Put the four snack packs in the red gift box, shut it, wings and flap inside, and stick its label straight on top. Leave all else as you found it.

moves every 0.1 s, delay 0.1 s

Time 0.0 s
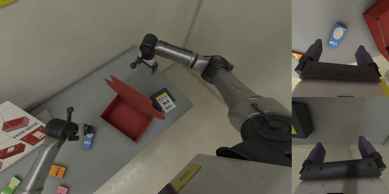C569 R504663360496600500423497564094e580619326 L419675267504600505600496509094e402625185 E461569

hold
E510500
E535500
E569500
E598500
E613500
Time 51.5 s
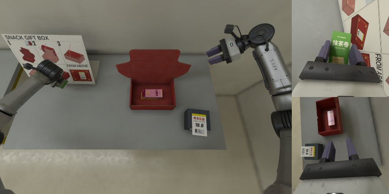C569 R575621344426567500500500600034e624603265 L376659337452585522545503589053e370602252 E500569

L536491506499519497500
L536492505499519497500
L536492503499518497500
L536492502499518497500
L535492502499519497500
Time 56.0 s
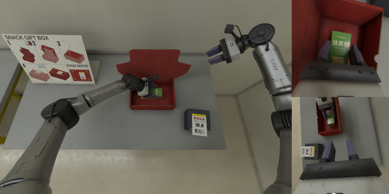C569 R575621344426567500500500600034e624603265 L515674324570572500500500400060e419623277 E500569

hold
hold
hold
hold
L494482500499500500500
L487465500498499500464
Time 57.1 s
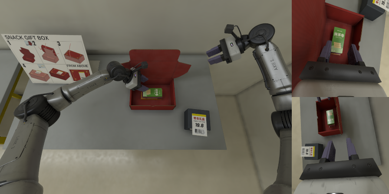C569 R575621344426567500500500600034e624603265 L498648325571570497504492400038e401611277 E500569

L461462503498500499500
L461463503499501498500
L460464505500502498500
L459467509501502498500
R498502500 L459473515503503498500
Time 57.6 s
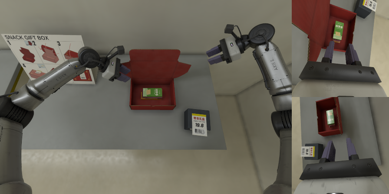C569 R575621344426567500500500600034e624603265 L476628328573568495502491400034e386601271 E500569

R487512500 L463489526505502498500
R475522501 L469505535505501498500
R471525501 L479518533504501499500
R475522501 L488522527503500501500
R486513500 L496516515502499501500
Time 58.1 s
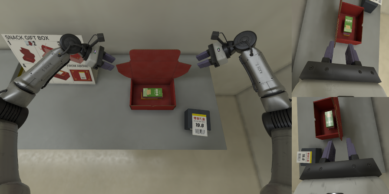C569 R564631345426567500500500600034e619609266 L461630343575567499499499400034e387601273 E500569

hold
hold
R500500500 L500500500
R498501500 L501502501
R489509500 L510509501e505501503
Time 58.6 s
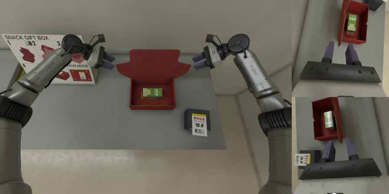C569 R562632344426567500500500600034e618610266 L461632345574567500500500400034e388602273 E500569

R480518500 L520518500
R477521500 L524521499
R480519500 L522519499
R488511500 L512511500
hold
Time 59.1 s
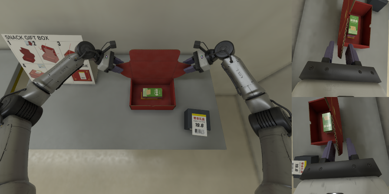C569 R552641345426567500500500600034e613614268 L471641345574567500500500400034e394606275 E500569

R500500500 L500500500
R501500500500500500466 L501500500500500500465
hold
hold
hold
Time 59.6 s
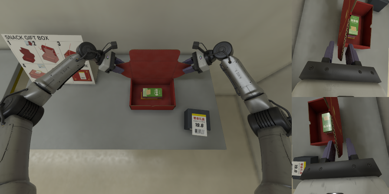C569 R552641345426567500500500600019e613614267 L471641345574567500500500400028e394606275 E500569

hold
hold
hold
R500500500
R500500500500501500500 L500499500500499500500
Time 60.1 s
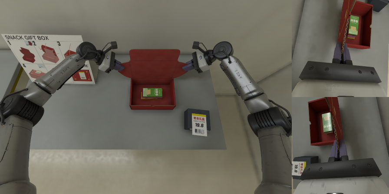C569 R552641344426567499500501600003e613614268 L471641345574567500500500400002e394606276 E500569

R500500498500506500500 L500499498500494500500
R499500496500511500500 L500500496500489500500
R499500493500515500500 L500500494500485500500
R499500493500517500500 L501500493500483500500
R498500493500517500500 L501500493500482500500
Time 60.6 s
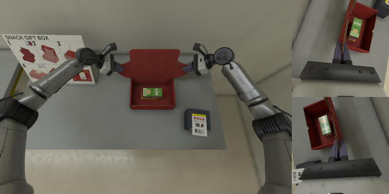C569 R552641342427567516521500598002e619616260 L472641342572567516521500402002e388606271 E500569

R498500494500517500500 L502500493500482500500
R498500494500518500500 L503500494500483500500
R497500494499518500500 L503500494499483500500
R497500494499518500500 L503500494499482500500
R496501494500517500500 L504500494500482500500
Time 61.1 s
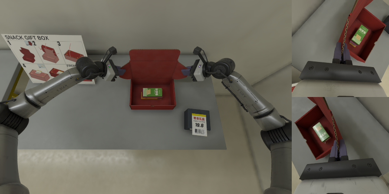C569 R550641338438567541556500583002e625617253 L473641338562567541556500417002e383605266 E500569

R496501494500517500500 L504501495500483500500
R495500495499517500500 L505500495499483500500
R495500495499517500500 L505500496499482500500
R494501495499517500500 L506501496499482500500e510515499
R494501496499517500500 L506501496500482500500
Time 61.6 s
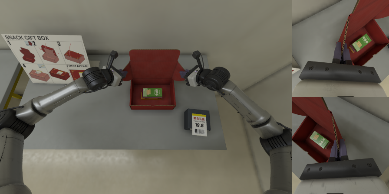C569 R548641336453567558578500563002e624622248 L476641336546567558578500438002e386613264 E500569

R493501497500517500500 L506500497500483500500
R494500498500515500500 L505500498500486500500
R496500498499511500524 L504500499499489500524
R498500500499506500500 L502500499499494500500
L501500500
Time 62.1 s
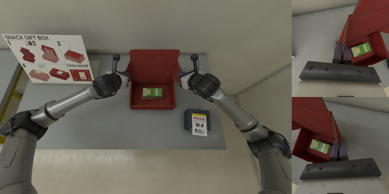C569 R546641334469567568591500542007e618629248 L478641335531567568591500458008e392620264 E500569

hold
hold
R499501499
R499501498500499500509 L501500499500501500509
R495501494501493501500 L505501494501506499500
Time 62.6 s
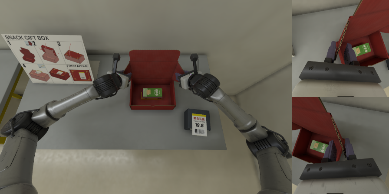C569 R546641334468567567590500543035e618629248 L478641334532567567590500457035e392620264 E500569

R491501490502488501510 L509502489502512499510
R489503487503484502500 L511503486503516498500
R489503486503482502515 L511503487503518498515
R488503487503482503500 L512504487503519498500
R487503488503481503514 L513503488503519497515e492489501
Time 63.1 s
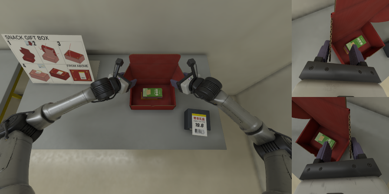C569 R540643328448562558574500567061e623625245 L483642328552562558574501433061e387617262 E500569

R485504489502481503500 L514504488502519496500e494487505
R486504491502481504523 L514504491502519496523e496485508
R494504501503481506500 L505504501503518495500
R506502512504484508500 L495502511504516492500
R511500516503489507500 L489501515503512492500
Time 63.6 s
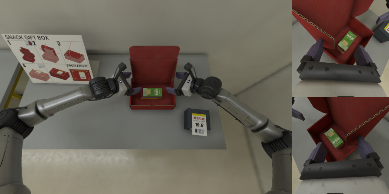C569 R537644327426553541548501587094e627619247 L487644326575553541548499412094e383608265 E500569

R510500513503492506500 L488500514502508494500
R509500511503493506500 L490500512502506495500
R509501510502494505500 L491501511502506496500
R511501512502493505500 L490501513502507495500
R513501517503490507500 L488500517503510492500
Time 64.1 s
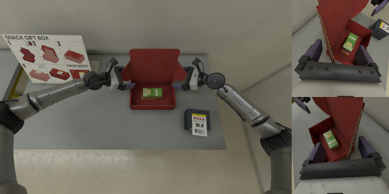C569 R543645334415543532536501593094e624622249 L481645334584543532536499407094e383606266 E500569

R512500520504488509500 L488500519504513490500
R505499520503485510500 L494499519504515490500
R498498517502484509500 L502497517503515491500
R494497513502486507500 L506497514502514493500
R494498509501490505500 L506498509501511495500
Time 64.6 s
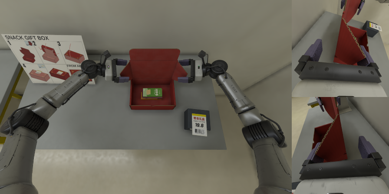C569 R545644343404526509510500600094e610625260 L479644343596526510510500401094e396619268 E500569

R497499504500495502500
R499500501500498500500 L501500501500501499500
hold
hold
R493500496 L508500495
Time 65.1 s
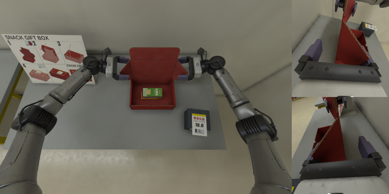C569 R544644344403524504504500600094e607625263 L479644345597524505505500400094e399619270 E500569

R486500491500501500500 L515500490
R483501488500502500500 L517500488500498500500
R483501488500503500500 L517500488500497500500
R482500490500505500500 L518500490500495500500
R481500492500506500500 L519500493500494500500
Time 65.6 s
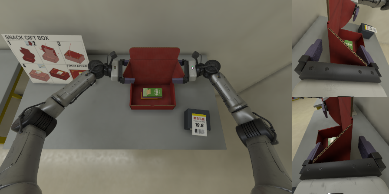C569 R534644338404524510511500599094e609628258 L490643338597524511511500401094e398621268 E500569

R480500495500506500500 L519500496500494500500
R480500498500505500474 L519500499500495500473
R487499500500503500500 L513500500500497500500
R494500501 L506500500
hold
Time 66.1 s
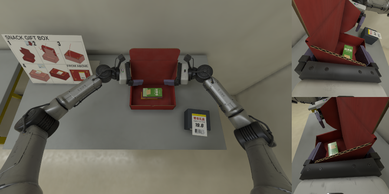C569 R527644338404524516517500599081e608630257 L496644338596524516517500401087e400622268 E500569

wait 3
R500500500500500500492
L501500500500500501492
hold
hold
R500502495505500500500 L500501496506500500500
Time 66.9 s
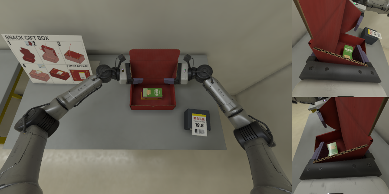C569 R527644338404524516517500599074e608630257 L496644338596524516517500401074e400622268 E500569

R500503491511500500500 L500503491511500500500
R500505488513501500500 L500505488513499500500
R499505488514501500500 L500505488514499500500
R500506489514500500500 L500506489515500500500
R500507489514500500500 L500507489514500500500
